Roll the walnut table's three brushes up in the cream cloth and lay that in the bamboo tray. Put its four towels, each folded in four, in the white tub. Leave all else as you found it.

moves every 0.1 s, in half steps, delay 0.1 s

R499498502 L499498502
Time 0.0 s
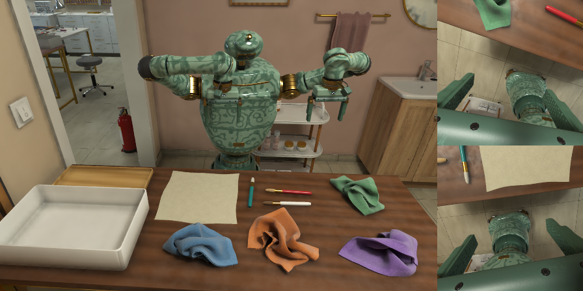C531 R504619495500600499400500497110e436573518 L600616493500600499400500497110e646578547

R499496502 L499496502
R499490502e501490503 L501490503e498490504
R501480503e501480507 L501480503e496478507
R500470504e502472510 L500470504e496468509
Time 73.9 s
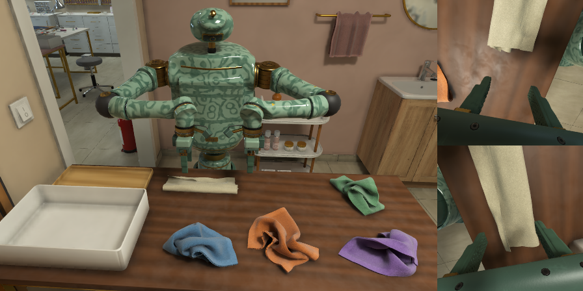C531 R472649463500600495493495400076e403599489 L533649461499600495507505600060e601597492

R513490473512500499500 L544488475
hold
L499498502
hold
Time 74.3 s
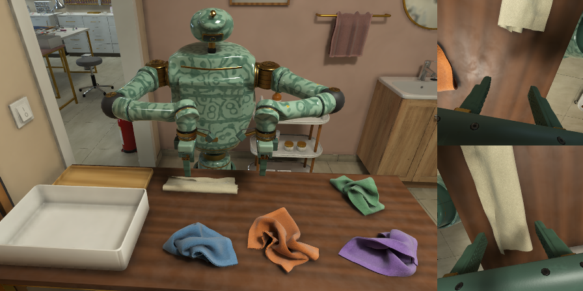C531 R474648460500600501493501400076e407598487 L538648458500600500507500600060e602596493

R505504498498500499493
R525526495
R542548492500500500494
R552558490
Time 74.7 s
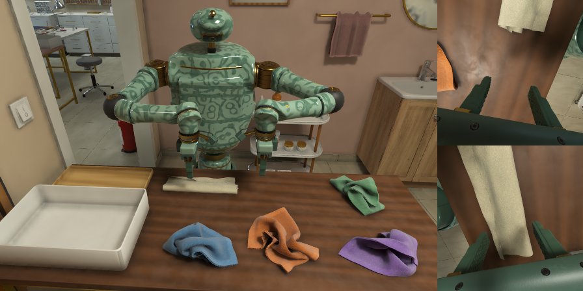C531 R478653459500600501493501400063e412602486 L538648458500600500507500600060e602596493

R547554490
R529544496
R509534500
R502530501
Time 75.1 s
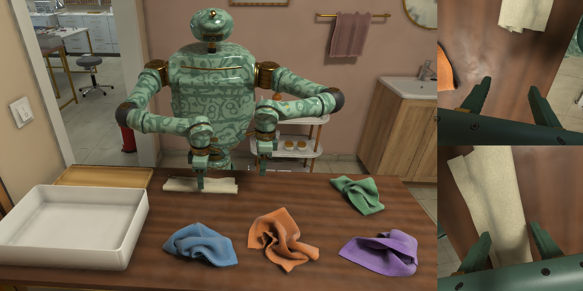C531 R485663457500600501493501400063e418608486 L538648458500600500507500600060e602596493

R500528500
R499524502
R499518502
R499510502
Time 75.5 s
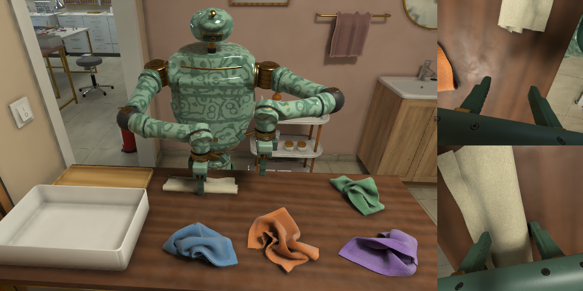C531 R485668457500600500493500400063e419612487 L538648458500600500507500600060e602596493

hold
hold
hold
R500498500500500500496
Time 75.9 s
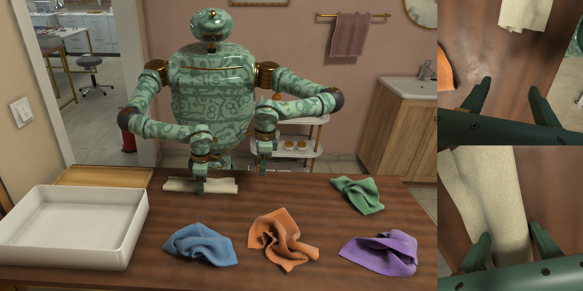C531 R485669457500600500493500400063e419612487 L538648458500600500507500600060e602596493

hold
R502498501500500500497
hold
R499500502500500500496
